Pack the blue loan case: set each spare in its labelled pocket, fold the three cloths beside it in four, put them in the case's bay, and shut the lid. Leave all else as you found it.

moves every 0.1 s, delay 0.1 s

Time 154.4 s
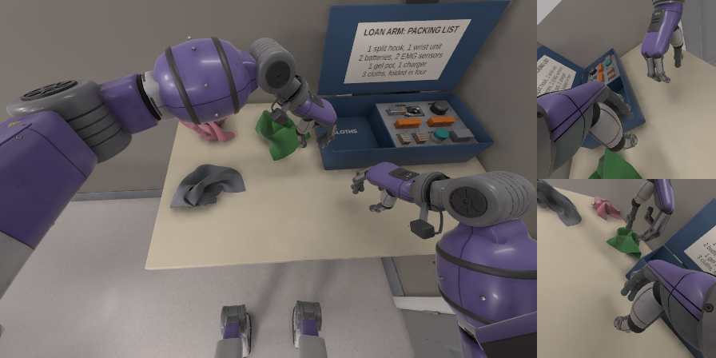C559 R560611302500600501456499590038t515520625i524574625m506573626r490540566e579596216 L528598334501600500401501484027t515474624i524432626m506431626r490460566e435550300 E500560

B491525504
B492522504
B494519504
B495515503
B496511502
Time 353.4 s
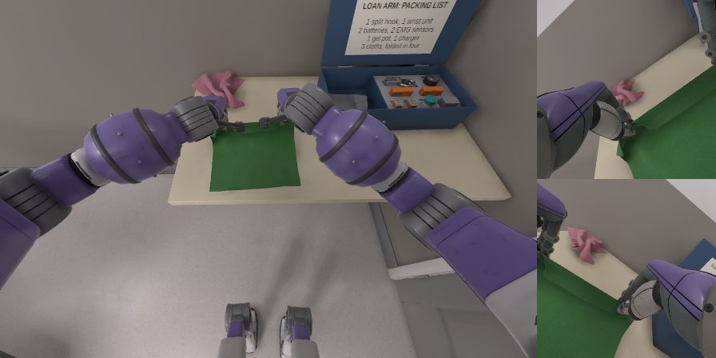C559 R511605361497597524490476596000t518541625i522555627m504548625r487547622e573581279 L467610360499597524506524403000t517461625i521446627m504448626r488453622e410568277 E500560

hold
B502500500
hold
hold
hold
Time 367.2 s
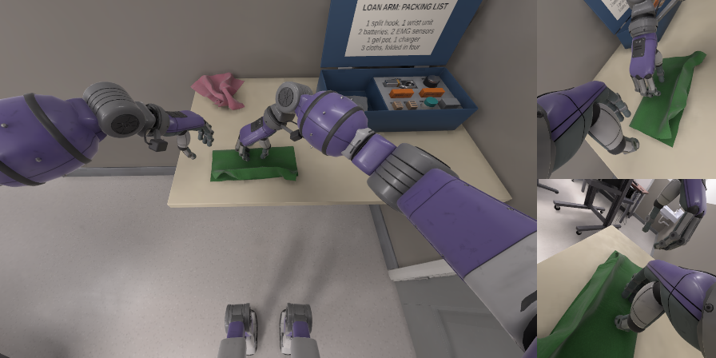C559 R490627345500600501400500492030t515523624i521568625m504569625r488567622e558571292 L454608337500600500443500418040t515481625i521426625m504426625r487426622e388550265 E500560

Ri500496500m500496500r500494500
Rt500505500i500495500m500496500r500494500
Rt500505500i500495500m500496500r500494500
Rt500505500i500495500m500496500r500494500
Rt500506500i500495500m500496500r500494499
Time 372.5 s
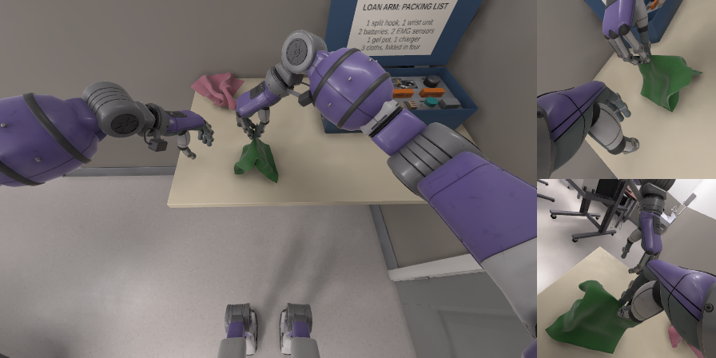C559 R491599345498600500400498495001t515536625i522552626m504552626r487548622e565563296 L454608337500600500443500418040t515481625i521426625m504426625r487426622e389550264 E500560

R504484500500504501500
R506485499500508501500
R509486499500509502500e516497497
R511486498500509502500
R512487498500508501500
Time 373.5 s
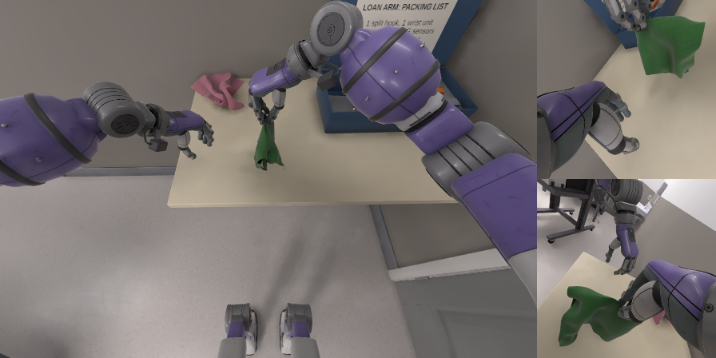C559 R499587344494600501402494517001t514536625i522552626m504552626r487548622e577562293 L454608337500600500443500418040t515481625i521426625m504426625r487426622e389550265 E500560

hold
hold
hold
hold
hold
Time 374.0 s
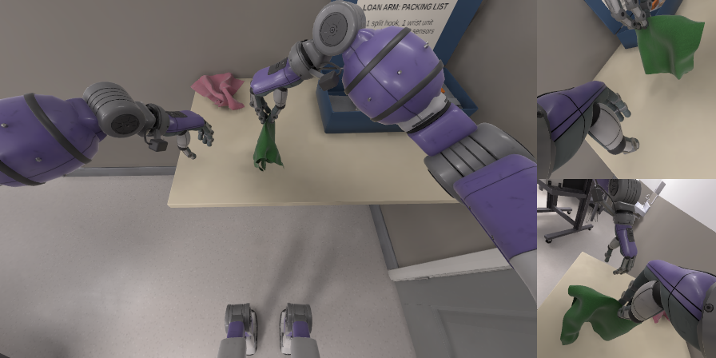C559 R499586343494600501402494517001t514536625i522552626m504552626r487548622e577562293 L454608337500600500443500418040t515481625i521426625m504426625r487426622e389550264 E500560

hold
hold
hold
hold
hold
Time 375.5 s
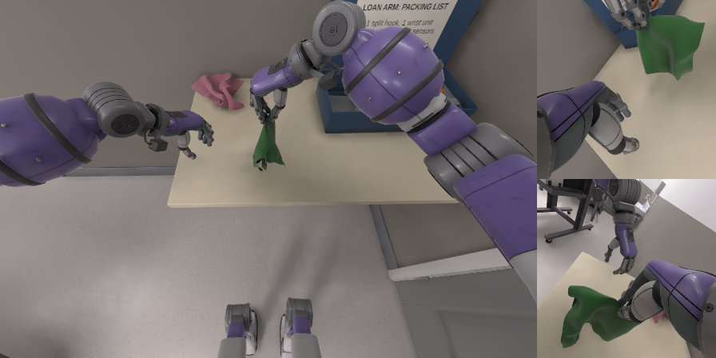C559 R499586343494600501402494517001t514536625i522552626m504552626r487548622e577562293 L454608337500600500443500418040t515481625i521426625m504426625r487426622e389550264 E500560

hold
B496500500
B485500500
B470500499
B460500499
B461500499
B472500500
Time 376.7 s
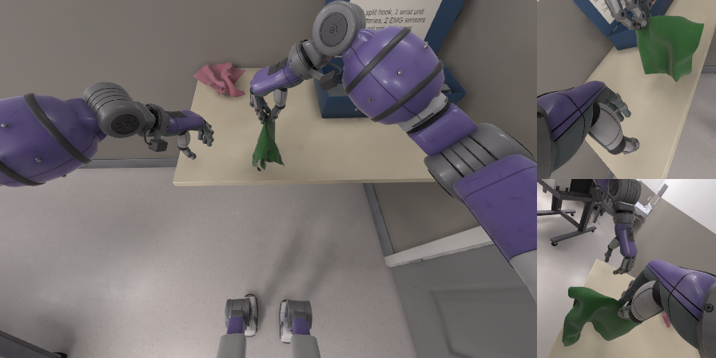C560 R500587343494600500402494517001t514536625i522552626m504552626r487548622e577562292 L454608337500600500443500418040t515481625i521426625m504426625r487426622e389550264 E500560

hold
hold
hold
hold
hold
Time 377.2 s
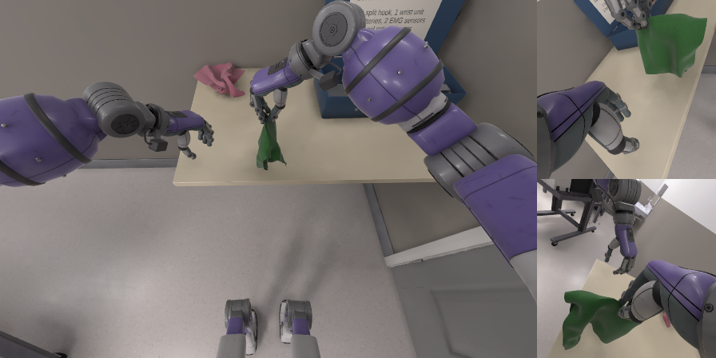C559 R499587343494600501402494517001t514536625i522552626m504552626r487548622e577562293 L454608337500600500443500418040t515481625i521426625m504426625r487426622e389550264 E500560

R505500498500502500500
R511500497499505500500
R518499495499508501500
R523498493499511501500
R526499492499512501500
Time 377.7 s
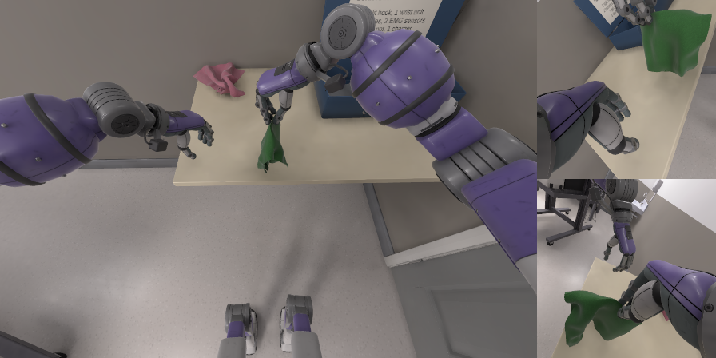C559 R505586342493600500404493526001t514536625i522552626m504552626r487548622e584563289 L454608337500600500443500418040t515481625i521426625m504426625r487426622e389550264 E500560

R527500492499512501500
R527499492498512501500
R528499491498513500500
R529499491499513500500
R528500491499513501500
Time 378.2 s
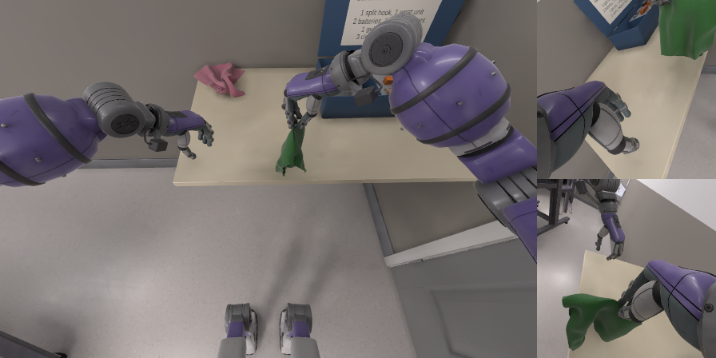C559 R520586337492600500412493548001t514536625i522552626m504552626r487548622e597563278 L454608337500600500443500418040t515481625i521426625m504426625r487426622e389550264 E500560

R528500491499513501500
R527500491498513501500
R528499490498513501500
R529500490499513501500
R529500490499513501500
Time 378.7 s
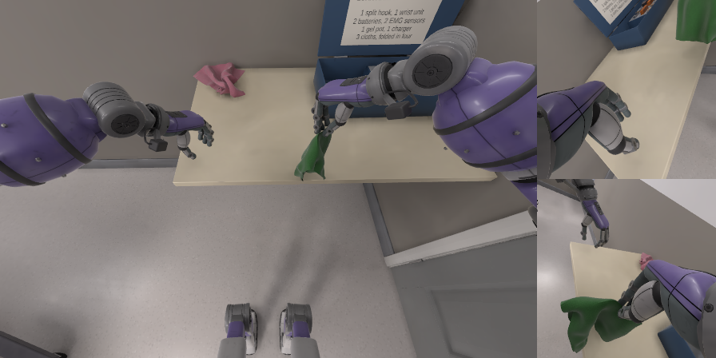C559 R535585332490599500427493568001t514536625i522552626m504552626r487548622e609560265 L454608337500600500443500418040t515481625i521426625m504426625r487426622e389550264 E500560

R528500490499513501500
R528500490500513501500
R528500489500513502500
R529500489500514502500
R529501489500514502500
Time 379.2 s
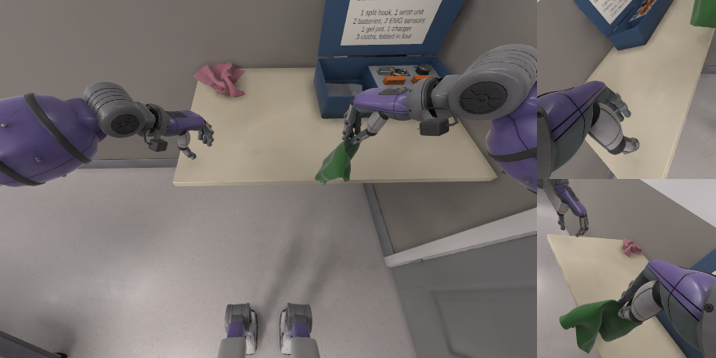C559 R550585327487599502446491583001t513536625i522552626m504552626r487548622e620552250 L454608337500600500443500418040t515481625i521426625m504426625r487426622e389550264 E500560

R529501489500514501500
R528501489499514501500
R527500489500513502500
R527501489500513502500
R525501489500513501500
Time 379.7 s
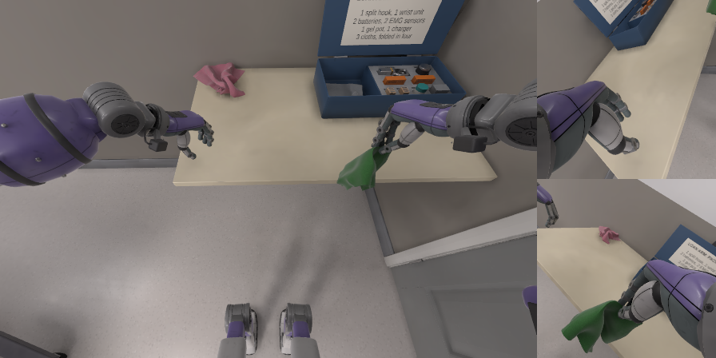C559 R565586321485599506469490594001t513536625i522552626m504552626r487548622e627529237 L454608337500600500443500418040t515481625i521426625m504426625r487426622e388550264 E500560

R524502489500513502500e499448489
R524506487499510502500
R525511486499508502500
R523518487500507502500
R519522490500507502500
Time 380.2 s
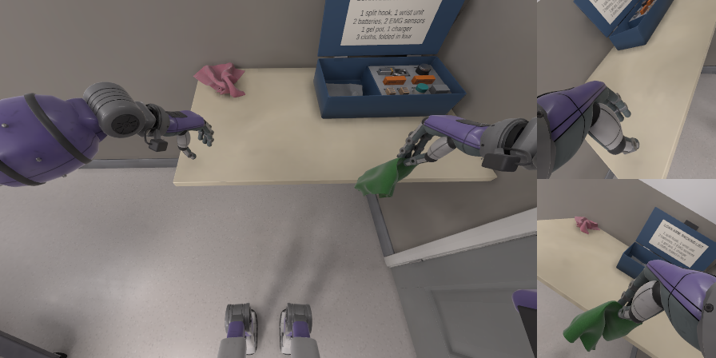C559 R578590315483598508488490599001t513536625i522552626m504552626r487549622e627510232 L454608337500600500443500418040t515481625i521426625m504426625r487426622e389550265 E500560

R511526494499505501500
R504528498499503500500
R501530500499502500500
R500531500499502500500
R500528501
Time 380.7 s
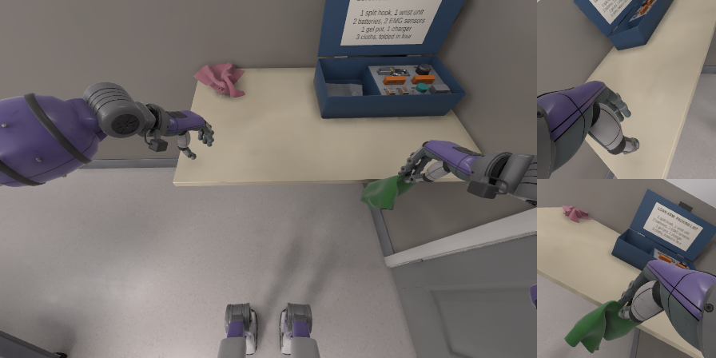C559 R582604313482598508495491599001t513536625i522551626m504552626r487549623e628520233 L454608337500600500443500418040t515481625i521426625m504426625r487426622e389550264 E500560

R500523503499501499500
R500518510498501498500
R500514519497500498500
R499511526497500498500
R499508528
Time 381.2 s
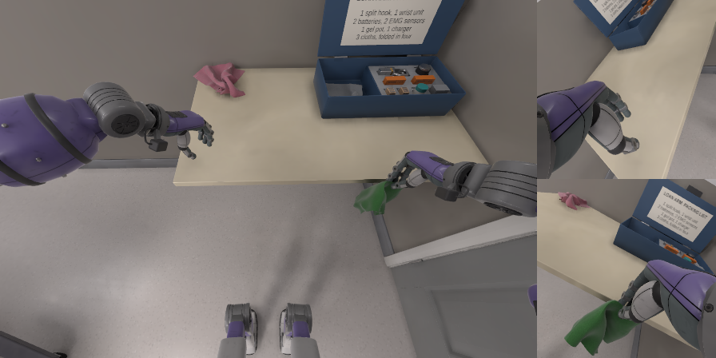C559 R582615318484599505496495600001t513536625i522551626m504552626r487549623e627535238 L454608337500600500443500418040t515481625i521426625m504426625r487426622e389550265 E500560

R499505525499500499500
R500502520499500499500
R500500512
hold
hold
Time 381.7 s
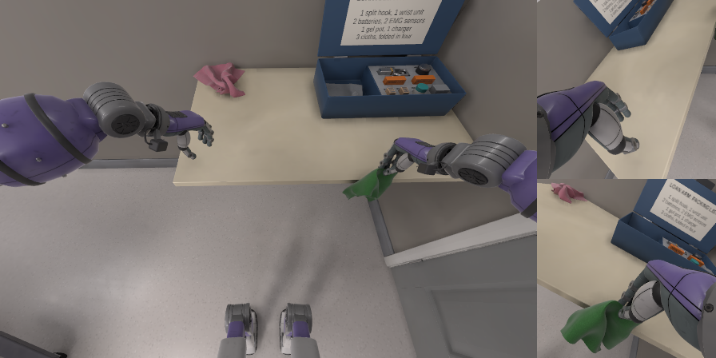C559 R582617328486599502496497600001t513536625i522551626m504552626r487549623e625542242 L454608337500600500443500418040t515481625i521426625m504426625r487426622e389550264 E500560

hold
hold
hold
hold
hold
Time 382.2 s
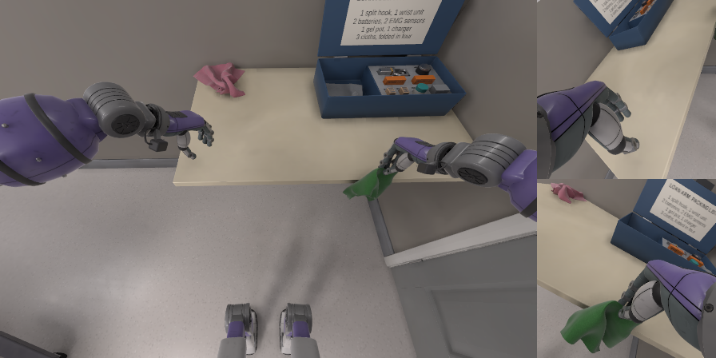C559 R582617328486599503496497600001t513536625i522551626m504552626r487549623e625542242 L454608337500600500443500418040t515481625i521426625m504426625r487426622e389550264 E500560

hold
hold
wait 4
R500500503
R500501507
R500502511500500499500
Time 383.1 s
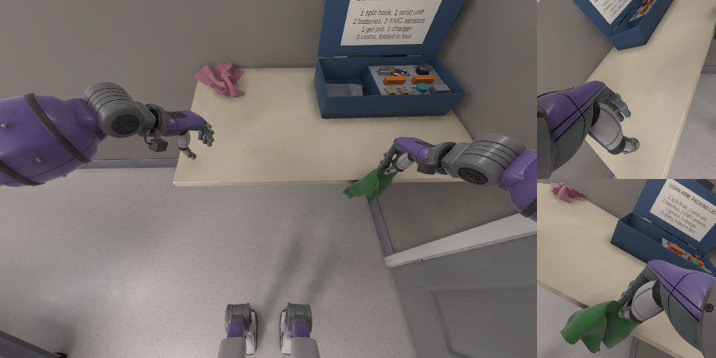C559 R582617329486599503496497600001t513536625i522551626m504552626r487549623e625543243 L454608337500600500443500418040t515481625i521426625m504426625r487426622e389550265 E500560

R500502513499500498500
R500502515
R499502516500500498500
R500502516500500498500
R500502516
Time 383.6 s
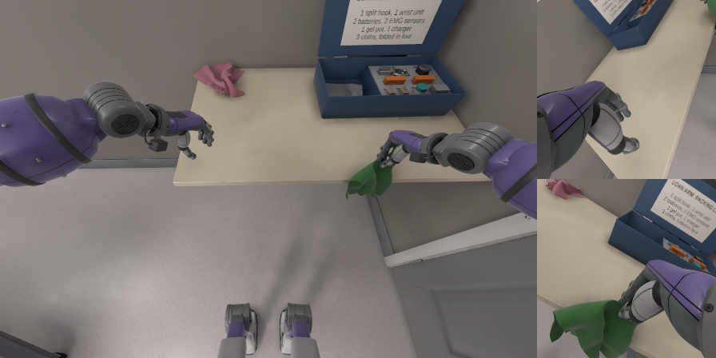C559 R582618336489599502496498600001t513536625i522551626m504552626r487549623e622549248 L454608337500600500443500418040t515481625i521426625m504426625r487426622e389550265 E500560

R500502517499500498500
R499502516
R499502516500500498500
R500503516500500498500
R500503517
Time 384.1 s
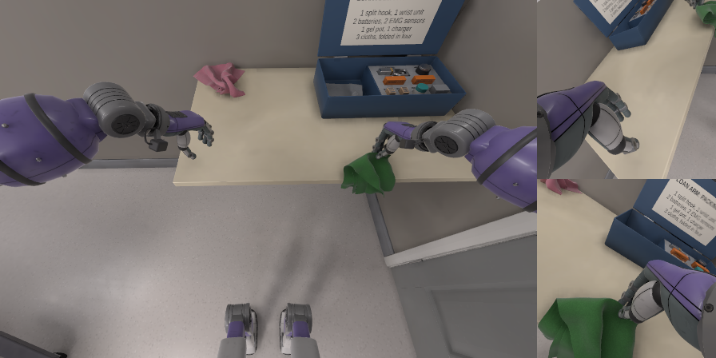C559 R581619345492600501495499600001t513536625i522551626m504552626r487549623e617555255 L454608337500600500443500418040t515481625i521426625m504426625r487426622e389550265 E500560

R500502517500501498500
R500502516
R500502516500500498500e492503515
R500503516
R500502516500500498500
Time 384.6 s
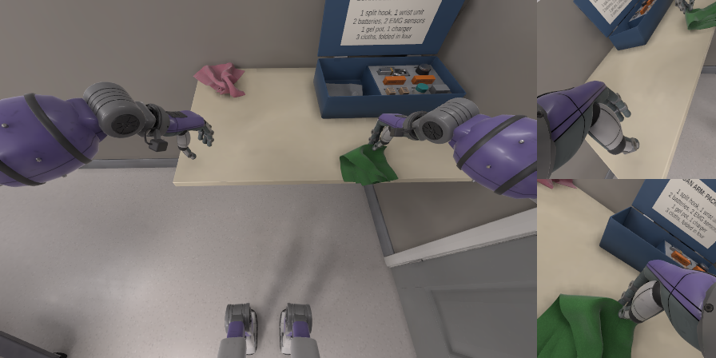C559 R582621354495600500496500600001t513536625i522551626m504552626r487549623e613557262 L454608337500600500443500418040t515481625i521426625m504426625r487426622e389550265 E500560

R499503515
R499502516500500499500
R500503516500500499500
R500503517500500498500
R500503516
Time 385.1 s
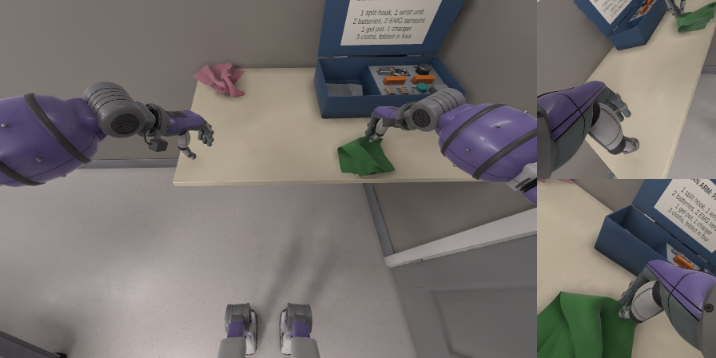C559 R581622362497600499496500600001t513536625i522551626m504552626r487549623e607560269 L454608337500600500443500418040t515481625i521426625m504426625r487426622e389550265 E500560

R500502516501500498500
R500502515
R499502514
R500501511500500499500
R500501508
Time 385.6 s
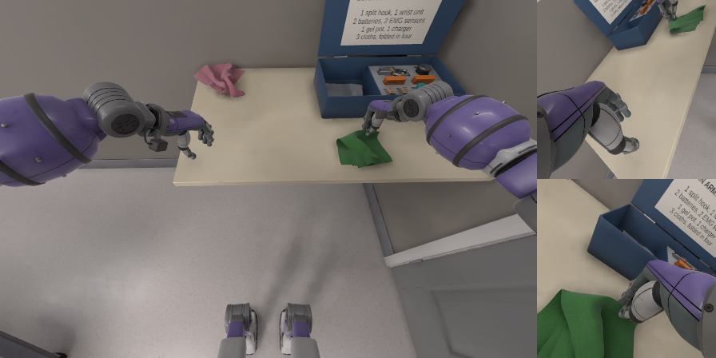C559 R581623371499600500495500600001t513536625i522551626m504552626r487549623e601561276 L454608337500600500443500418040t515481625i521426625m504426625r487426622e389550264 E500560

R500501504
hold
hold
R500500500
hold
R500500500500497500500
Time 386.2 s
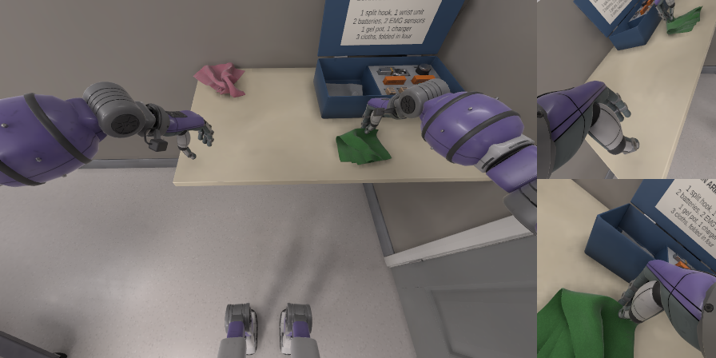C559 R581624372500600500495500600001t513536625i522551626m504552626r487549623e600561277 L454608337500600500443500418040t515481625i521426625m504426625r487426622e389550264 E500560

R500500500500494500500
R499500499501491500500
R497500499501488501500
R496500499501486501500
R495499499501484500500
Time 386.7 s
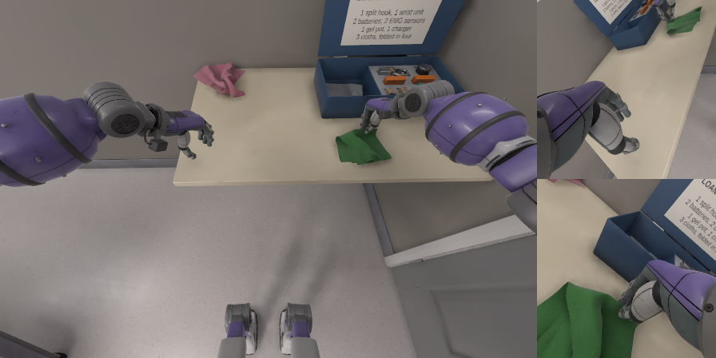C559 R580624372499600501477499597001t513536625i522551626m504552626r487549623e601561277 L454608337500600500443500418040t515481625i521426625m504426625r487426622e389550265 E500560

R493499499500484500500
R492499499500484501500
R490500499501484501500
R490500498501484500500
R489500498501484500500
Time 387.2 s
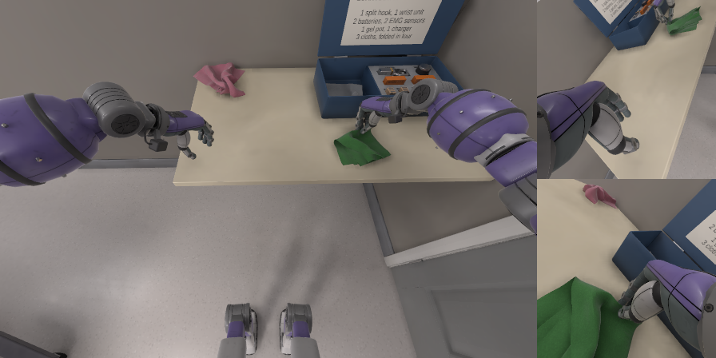C559 R576623371498600502450498586001t514536625i522551626m504552626r487549623e598561279 L454608337500600500443500418040t515481625i521426625m504426625r487426622e389550264 E500560

R489499499501484500500
R488500499501484501500
R488500499500484501500
R485500499500484501500
R484500499501485501500
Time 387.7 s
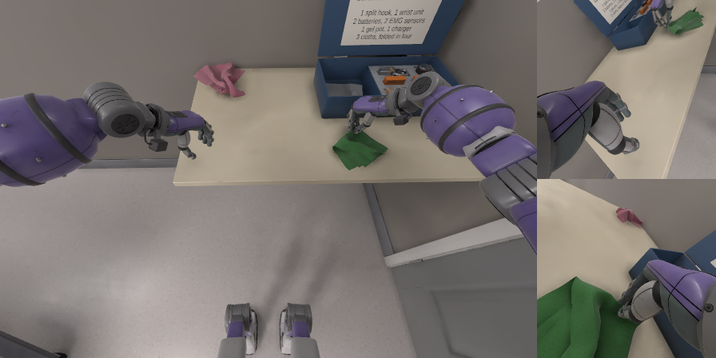C559 R569623370496600502427496568001t514536625i522552626m504552626r487549622e593562283 L454608337500600500443500418040t515481625i521426625m504426625r487426622e389550264 E500560

R481500499501484501500
R478500499501484501500
R476500499501484501500
R476500499501484501500
R475500499501484501500
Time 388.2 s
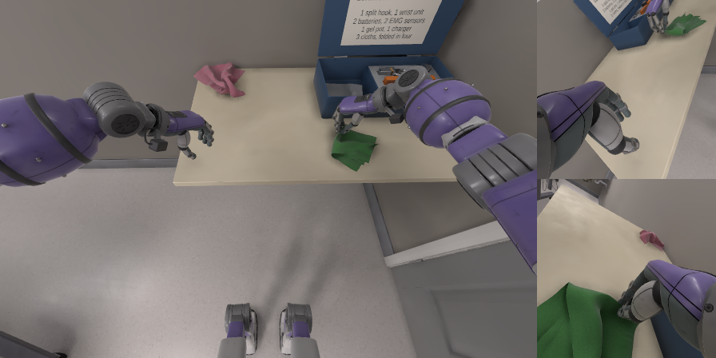C559 R557623370494600503410493544001t515536625i522552626m504552626r487548622e584561289 L454608337500600500443500418040t515481625i521426625m504426625r487426622e389550265 E500560

R475500498500485501500
R475500498500489501500
R475500499500492501500
R475500499500496501500
R474500498500498501500e498502500
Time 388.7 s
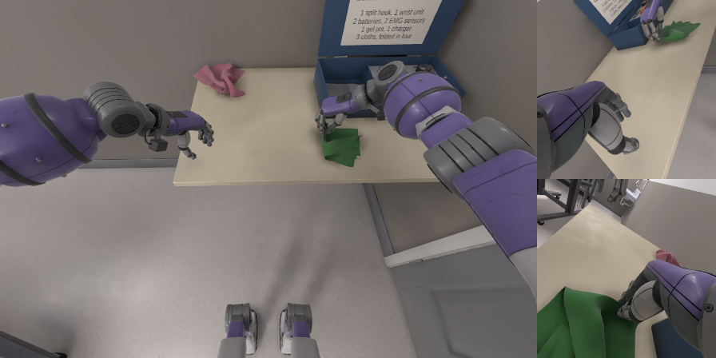C559 R544623369491600502404491526001t515536625i522552626m504552626r487548622e575560294 L454608337500600500443500418040t515481625i521426625m504426625r487426622e389550264 E500560

R474501497500499501500e499503499
R474500498
R473500498500499502500
R472500498501499502500
R473500498
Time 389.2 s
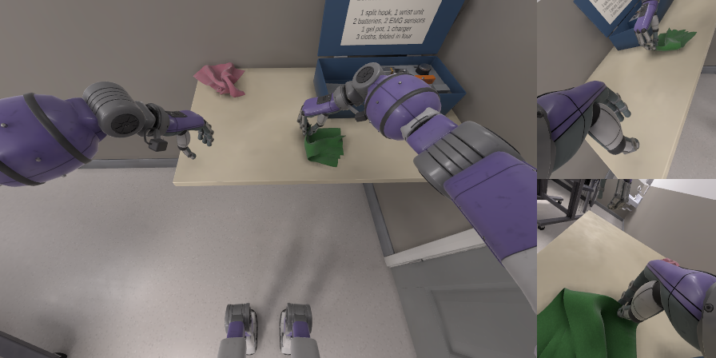C559 R529623368489599503404489524001t515536625i522552626m504552626r487548622e573563294 L454608337500600500443500418040t515481625i521426625m504426625r487426622e389550264 E500560

R473500498500499501500
R470500498500499502500
R471500498
R470500497501499501500
R471500498
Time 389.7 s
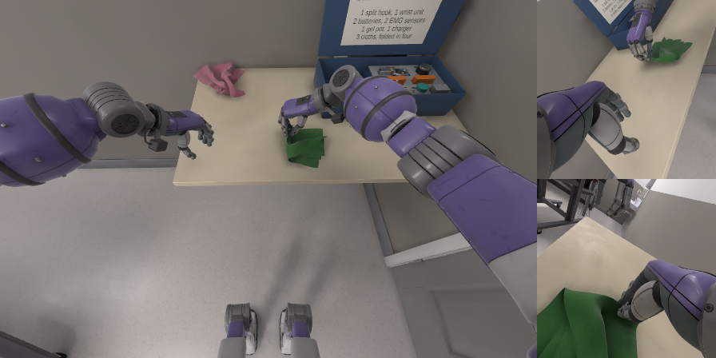C559 R514623366487599503404487523001t515536625i522552626m504552626r487548622e567565295 L454608337500600500443500418040t515481625i521426625m504426625r487426622e389550264 E500560

R469500497500499501500
R469500498500499501500
R469500498500499501500
R468500497500499501500
R467500497501499502500
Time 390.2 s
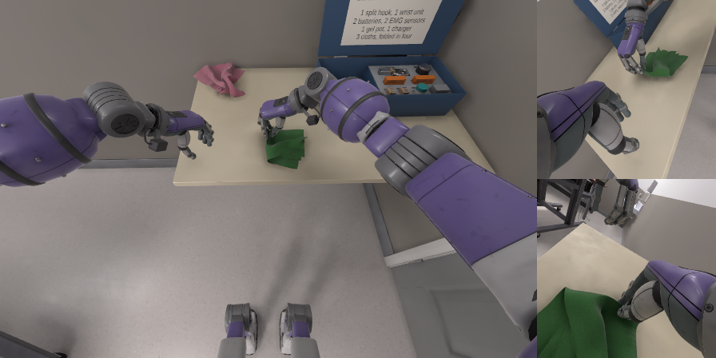C559 R497623365485599503403485521001t515536625i522552626m504552626r487548622e557565296 L454608337500600500443500418040t515481625i521426625m504426625r487426622e389550264 E500560

R467500497e481497503
R469500497500499501500e481495504
R471499498e479496503
R477500498e482498501
R483499499501500501500
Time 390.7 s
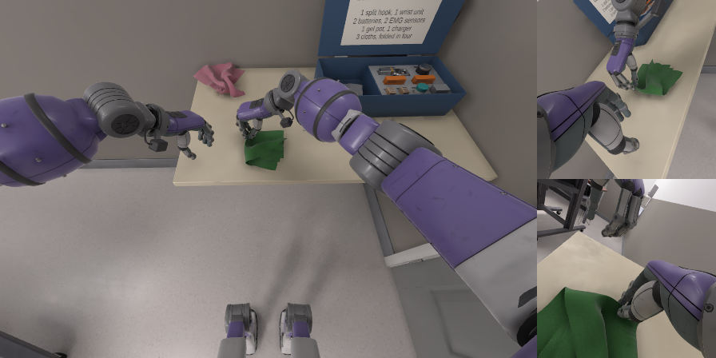C559 R481623363484599503403483520001t515536625i522552626m504552626r487548622e547564297 L454608337500600500443500418040t515481625i521426625m504426625r487426622e389550264 E500560

R491500499
hold
R499500500
hold
hold
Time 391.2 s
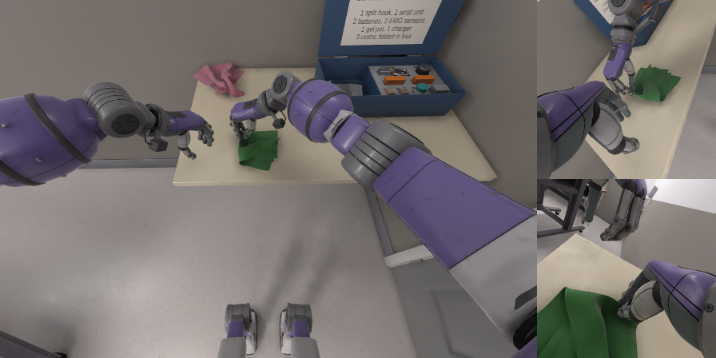C559 R479623363483598504404483520001t515536625i522552626m504552626r487548622e545564297 L454608337500600500443500418040t515481625i521426625m504426625r487426622e389550264 E500560

R500497500500500499500r500499499
R500495500499500498500t501512496i499497499m500501499r499507501
R500494500t500493499i500513501m500511500r499519501
R500494500500501499500t500480499i500524500m500523501r500530501
R501494500500501499500t500475499i499523499m500520499r500520499
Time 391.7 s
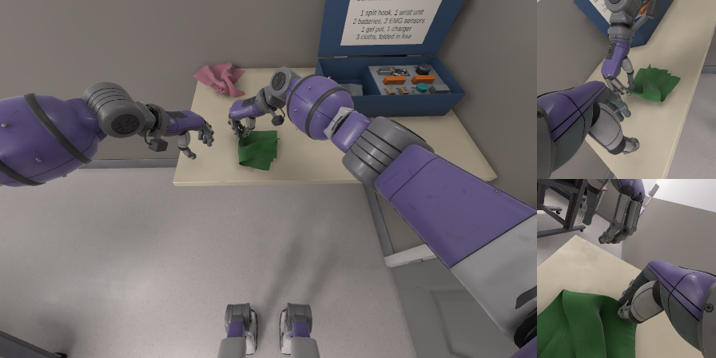C559 R479621363485599503403485521016t515531625i521562627m504563626r486565623e546563298 L454608337500600500443500418040t515481625i521426625m504426625r487426622e389550264 E500560

R501494500500501499500t500482500m500513499r502509498
R501493500500501499500t500493500i500508499m500508499r501506498
R501493500500501499500
R501494500r500504500
R502495500499501499500
